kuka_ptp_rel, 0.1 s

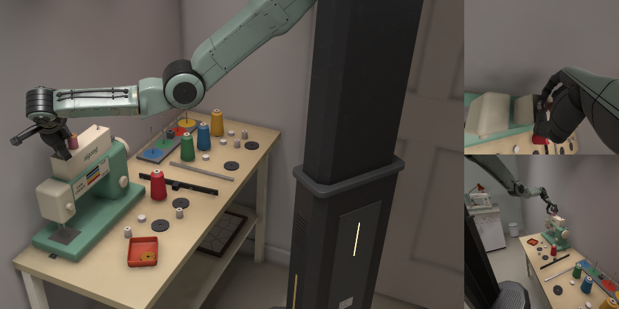R joints -70 43 48 -41 -91 61, 430 561 292, 2 -31 -95, 100 4 1, 11, tips 18 35 130, 27 76 130, 8 54 75, -13 52 68. Torso joints 841. Base. Camera -919 764 1102, 74 -41 -54, -48 -88 0

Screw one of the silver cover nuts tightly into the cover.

PTP_REL {A1 0.00, A2 0.26, A3 -0.60, A4 -0.06, A5 -0.03, A6 0.32}
GRIP(12.3)
